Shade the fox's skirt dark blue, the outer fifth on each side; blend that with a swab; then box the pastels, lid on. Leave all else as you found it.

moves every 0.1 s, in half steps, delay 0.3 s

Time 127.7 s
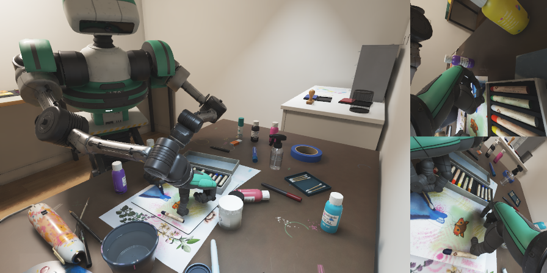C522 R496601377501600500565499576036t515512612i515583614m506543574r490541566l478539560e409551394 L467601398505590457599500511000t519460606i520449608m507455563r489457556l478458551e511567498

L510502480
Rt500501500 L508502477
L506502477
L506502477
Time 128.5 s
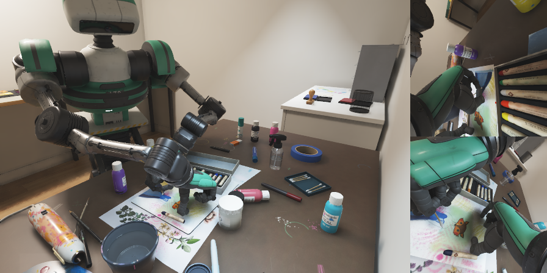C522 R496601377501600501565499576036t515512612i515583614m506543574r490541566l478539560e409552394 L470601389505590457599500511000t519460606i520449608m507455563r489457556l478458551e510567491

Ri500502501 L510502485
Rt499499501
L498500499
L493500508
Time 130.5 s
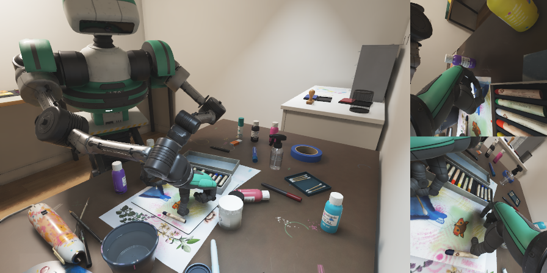C522 R496601377501600501565499576036t515512612i515583614m506543574r490541566l478539560e409552394 L465601396505590457599500511000t519460606i520449608m507455563r489457556l478458551e510568495

L514502484
L512502485
Ri500503502 L511500483
L511500481
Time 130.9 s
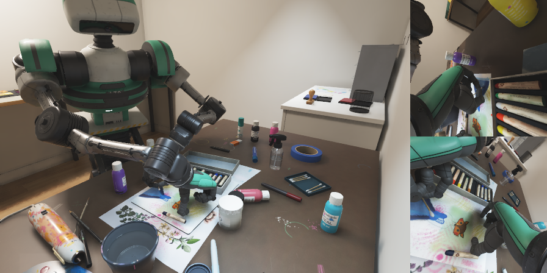C522 R496601377501600501565499576036t514512612i515583614m506543574r490541566l478539560e409552394 L467601394505590457599500511000t519460606i520449608m507455563r489457556l478458551e510568495

L511502483
L509502482
L509502482
L510502480
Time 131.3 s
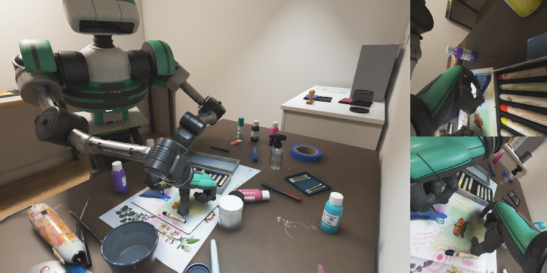C522 R496601377502600501565498576036t514512612i515583614m506543574r490541566l478539560e409552394 L469601391505590457599500511000t519460606i520449608m507455563r489457556l478458551e510567492

Rt500499500 L510502480
L511502483
L509502486
hold
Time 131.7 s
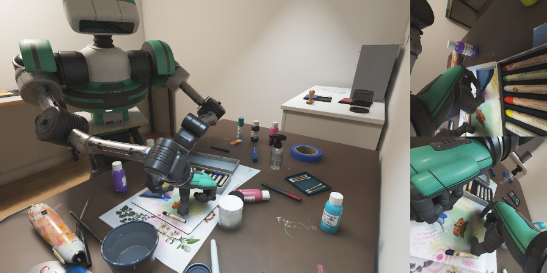C522 R496601377502600501565498576036t514512612i515583614m506543574r490541566l478539560e409552394 L471601387505590457599500511000t519460606i520449608m507455563r489457556l478458551e509567489

L498502499
L493502508
L491502514
Ri500503501 L493502519
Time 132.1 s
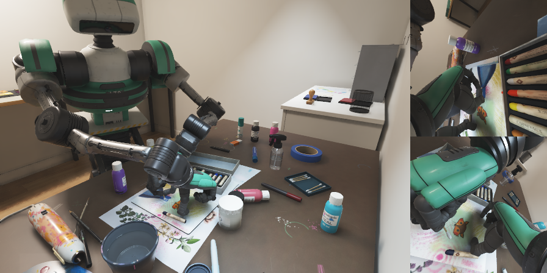C522 R496601377502600501565498576036t514512612i515583614m506543574r490541566l478539560e409552394 L472601385505590457599500511000t519460606i520449608m507455563r489457556l478458551e509567486

L495502519
L496502522
L494502521t499489493
L494502521
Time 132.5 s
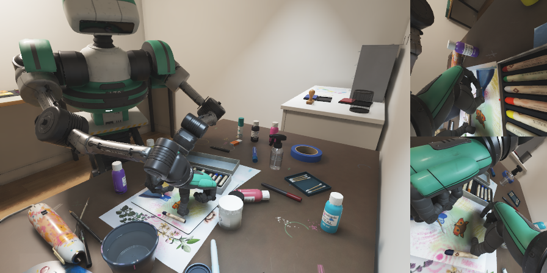C522 R496601377502600501565498576036t514512612i515583614m506543574r490541566l478539560e409552394 L471601388505590457599500511000t519460606i520449608m507455563r489457556l478458551e509567489

Rt501498500 L495502519
L495500519
L494502517
L492502516
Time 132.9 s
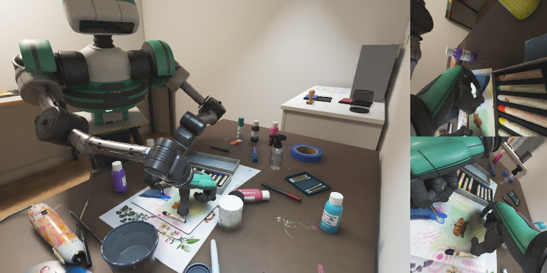C522 R496601377501600501565498576036t514512612i515583614m506543574r490541566l478539560e409552394 L469601393505590457599500511000t519460606i520448608m507455563r489457556l478458551e510568493

L490500515
L489500513
L489502507
L492502499
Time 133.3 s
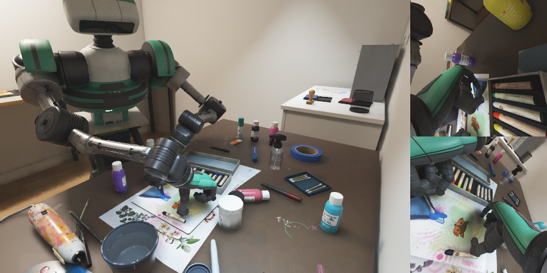C522 R496601377502600501565498576037t515511611i515583614m506543574r490541566l478539560e409552394 L468601397505590457599500511000t518460606i520448608m507455563r489457556l478458551e511568496

Ri499503502 L496500492
R496516499 L507502488
L516502487
Ri500503502 L516500485
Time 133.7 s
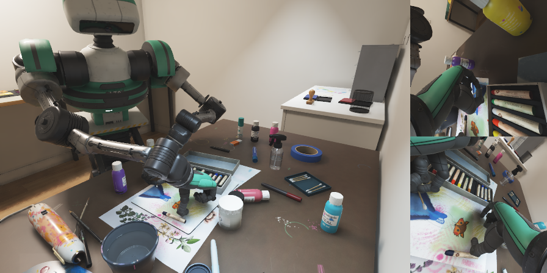C522 R496601377502600501565498576038t515511611i515583614m506543574r490541566l478539560e409552394 L465601398505590457599500511000t518460606i520448608m507455563r489457556l478458551e511568498

L515502482
L511502481
L507500486
Ri501502502
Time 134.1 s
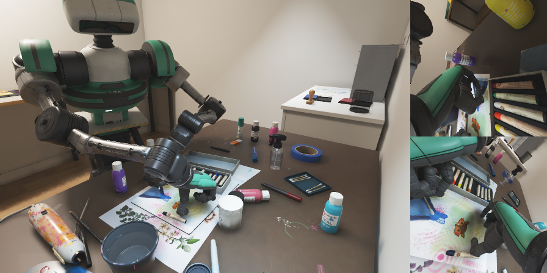C522 R496601377502600501565498576038t515510611i514583614m506543574r490541566l478539560e409552394 L468601395505590457599500511000t518460606i520448608m507455563r489457556l478458551e510568496

L503502497
hold
hold
Rt499499500 L502500494
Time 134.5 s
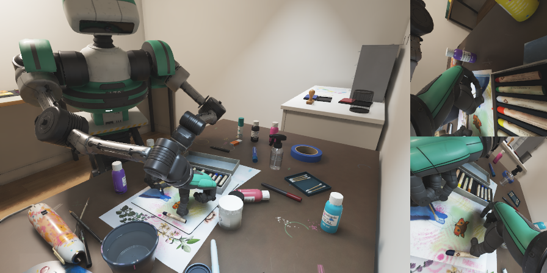C522 R496601377502600501565498576038t515510611i515583614m506543574r490541566l478539560e409552394 L469601393505590457599500511000t518460606i520448608m507455563r489457556l478458551e510568493

L505500487498500499500
L504500484
L502500490
L501500496
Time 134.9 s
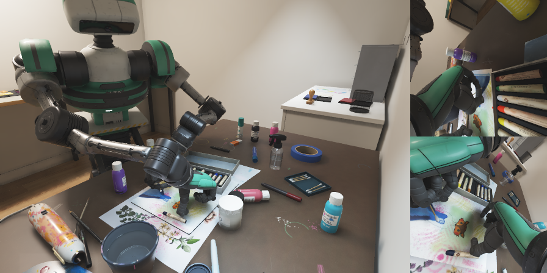C522 R496601377502600501565498576038t515510611i515583614m506543574r490541566l478539560e409552394 L469601392505590457599500511000t518460606i520448608m507455563r489457556l478458551e510568493

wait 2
Ri500501502 L502502501
L503502503
L503502510
L499502515
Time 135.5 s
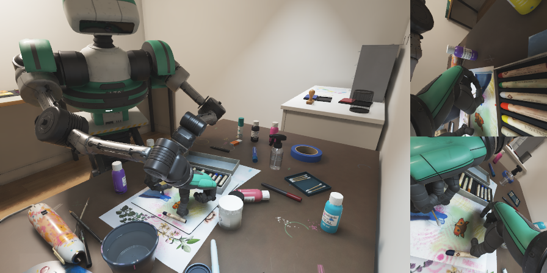C522 R496601377502600501565498576038t515510611i515583614m506543574r490541566l478539560e409552394 L470601391505590456599500511000t518460606i520448608m507455563r489457556l478458551e510568492

Rt500499500 L495502519
Ri501501502 L493502519
L493502519
L491502518
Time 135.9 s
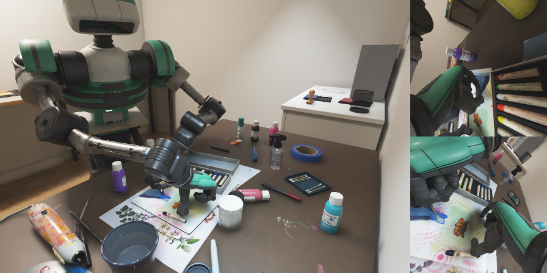C522 R496601377502600501565498576039t514510611i515583614m506543574r490541566l478539560e409552394 L470601393505590456599500511000t518460606i520448608m507455563r489457556l478458551e510568493

L490502515
L489502513
L490502509
L498502506
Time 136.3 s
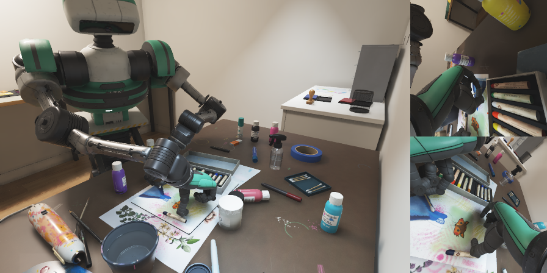C522 R496601377502600501565498576039t514509611i515583614m506543574r490541566l478539560e409552394 L468601397505590456599500511000t518460606i520448608m507455563r489457556l478458551e511568497

L504502500
L512500492
L514500486
L513502481
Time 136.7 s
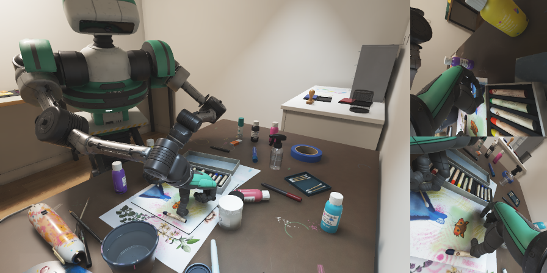C522 R496601377502600501565498576039t514509611i515583614m506543574r490541566l478539560e409552394 L466601399505590456599500511000t518460606i520448608m507455563r489457556l478458551e511568499

Ri500501501 L510502480
L510502480
L508500479
Rt501499500 L508500477t499489493
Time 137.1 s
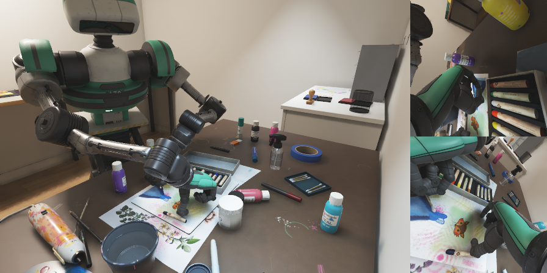C522 R496601377502600501565498576039t514509611i515583614m506543574r490541566l478539560e409552394 L469601396505590456599500511000t518460606i520448608m507455563r489457556l478458551e511568497

L506502477
L506502477
L506502477
L508502479
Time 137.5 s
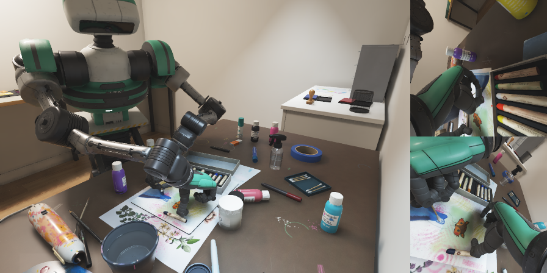C522 R496602377502600501565498576039t514509611i515583614m506543574r490541566l478539560e409552394 L470601392505590456599500511000t518460606i520448608m507455563r489457556l478458551e510568493

L510502480
L510502480
Ri501501502 L508502484
hold
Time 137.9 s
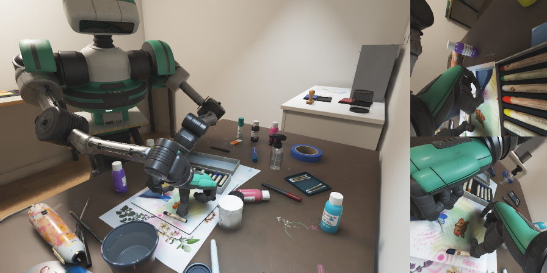C522 R496602377502600501565498576040t515508611i515583614m506543574r490541566l478539560e409552394 L471601388505590456599500511000t518460606i520448608m507455563r489457556l478458551e509568489

L498500499
L493502508
Ri501500502 L493502514
Rt499500500 L493502519
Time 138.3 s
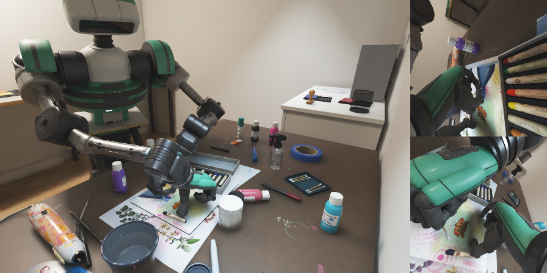C522 R496601377502600501565498576040t515508611i515583614m506543574r490541566l478539560e409552394 L473601385505590456599500511000t518460606i520448608m507455563r489457556l478458551e509567487

L496502516
L499502508
Rt500501502
Rt500502502
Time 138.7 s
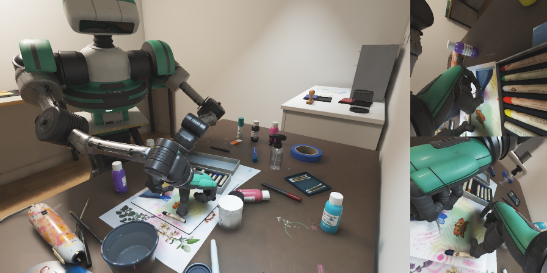C522 R496601377502600501565498576040t515508611i515583614m506543574r490541566l478539560e409552394 L471601389505590456599500511000t517460606i519448608m507455563r489457556l478458551e509568489

Rt501502502i500500502
Rt501502502
hold
L500500500
